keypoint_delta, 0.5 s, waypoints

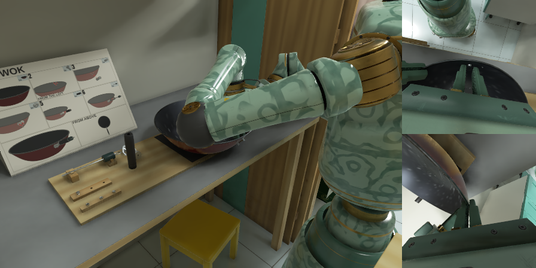R 173 438 845, -52 72 -46, 83 56 -6, 5. L 114 441 770, 16 97 -16, -75 1 -67, 14. Base. Camera 537, 0 50 87, 100 -1 0

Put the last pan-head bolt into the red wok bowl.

R500500500504503500496498500 L477447503491503510498502515 B500500500
